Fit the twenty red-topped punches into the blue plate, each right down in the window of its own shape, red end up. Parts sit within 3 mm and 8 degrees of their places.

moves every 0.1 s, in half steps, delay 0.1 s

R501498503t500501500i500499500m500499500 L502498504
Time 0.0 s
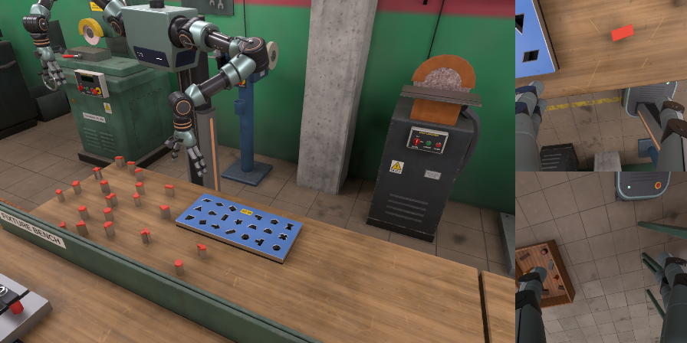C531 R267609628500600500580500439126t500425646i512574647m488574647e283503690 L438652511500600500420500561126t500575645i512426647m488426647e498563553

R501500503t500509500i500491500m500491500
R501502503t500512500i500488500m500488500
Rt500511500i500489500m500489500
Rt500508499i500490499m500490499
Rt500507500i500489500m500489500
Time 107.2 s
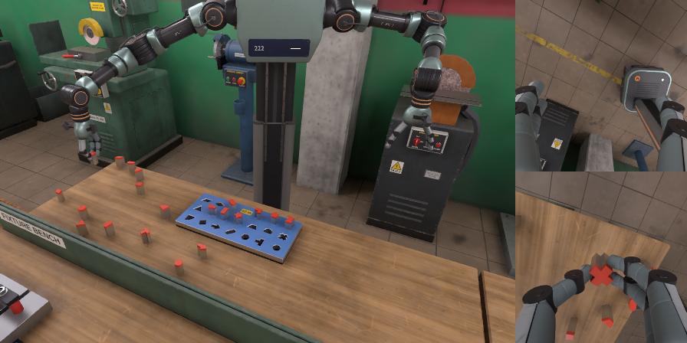C531 R342652529499600500508500600015t500483645i512515646m488515646e388567588 L637632514500600500400500501126t500575645i512426647m488426647e660545584

R501496503498500499500 B501500501
B506500509
B515500525
B525500543
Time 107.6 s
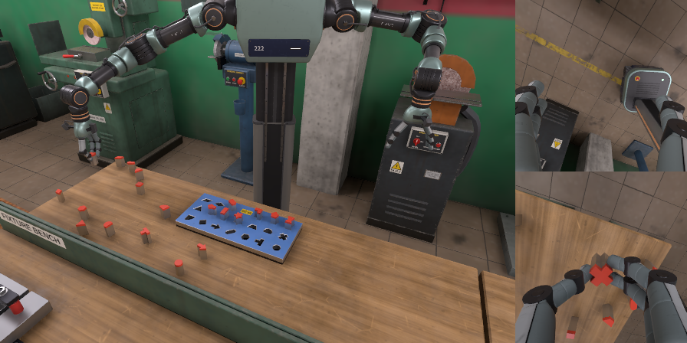C531 R343652527500600500507500600015t500483645i512515646m488515646e388566587 L637632514500600500400500501126t500575645i512426647m488426647e661545585

R503498492 B534500557
B539500565
B542501570
R503498499502500501500 B540501568
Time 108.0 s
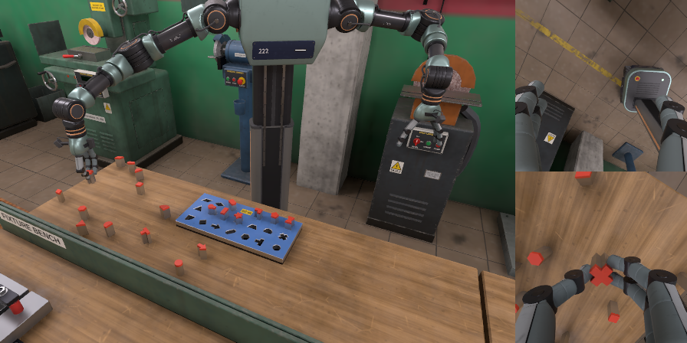C531 R359652482500600500490501599015t500483645i512515646m488515646e396567543 L652632521500600500401500483126t500575645i512426647m488426647e663545596

B534501559
B526500546
B515500528
hold
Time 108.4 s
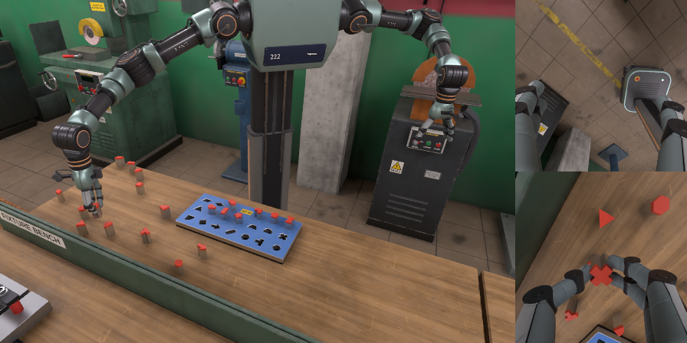C531 R382653444500600501475499597015t500483645i512515646m488515646e406566515 L665633528500600501405500468126t500575645i512426647m488426647e664544604

hold
hold
hold
hold
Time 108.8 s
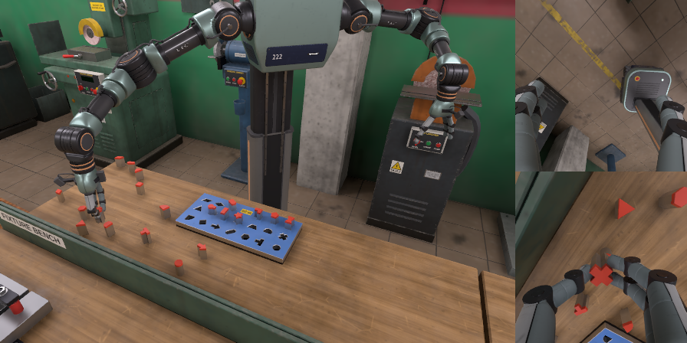C531 R382652444500600500474500596015t500483645i512515646m488515646e406567515 L664632530500600500406500467126t500575645i512426647m488426647e663545604

hold
hold
hold
hold
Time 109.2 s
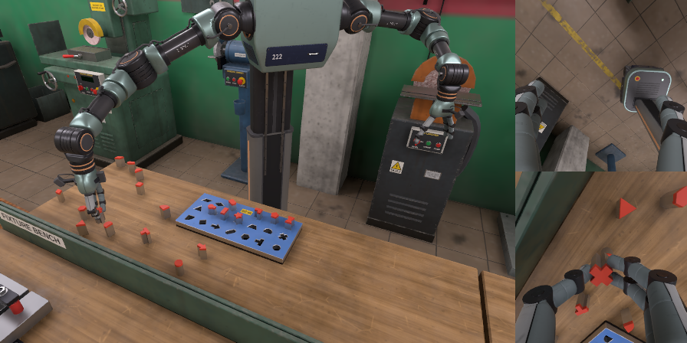C531 R383652443500600500474500596015t500483645i512515646m488515646e406567515 L665632529500600500406500467126t500575645i512426647m488426647e663545604

R507496504500498500500
R522496502500494500500
R557496500500486500500
R588496499500480500500
